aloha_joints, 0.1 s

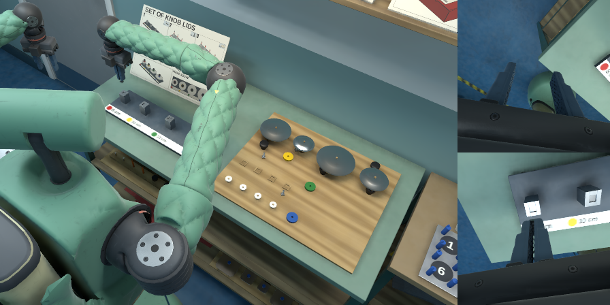R joints 97 -16 -93 77 98 -87 89, 602 447 143, 0 -1 -100, 5 -100 1, 4. L joints 105 105 -92 123 93 -102 47, 450 664 183, 0 0 -100, 48 -88 0, 48. Torso joints 590. Base. Camera -149 -531 1124, 54 34 -77, 57 -82 4
[1.835, 1.835, -1.613, 2.151, 1.623, -1.785, 0.822, 0.44, 1.700, -0.274, -1.626, 1.342, 1.707, -1.511, 1.558, 0.04, 0.590, 0.000, 0.000, 0.000]

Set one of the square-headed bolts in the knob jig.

[1.835, 1.835, -1.613, 2.151, 1.623, -1.784, 0.822, 0.44, 1.680, -0.275, -1.643, 1.343, 1.692, -1.486, 1.565, 0.00, 0.590, 0.000, 0.000, 0.001]
